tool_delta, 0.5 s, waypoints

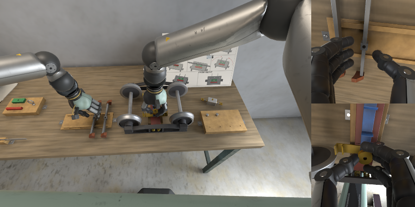R -4 562 363, -1 100 0, 98 1 22, 19, tips 0 -16 143, 23 5 142, 0 21 147, -23 6 142. L -308 617 378, 12 99 0, -99 12 -5, 32, tips 0 25 145, 23 -24 146, 0 -24 147, -23 -24 146. Base. Head 1 54. Camera 679, 0 81 58, 100 0 0

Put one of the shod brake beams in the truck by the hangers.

R501503501499500633485t500510496i500504502m500486496r500504501 L500500500500500500501t500500500i500500500m500500500r500500500 B500500500 E500500
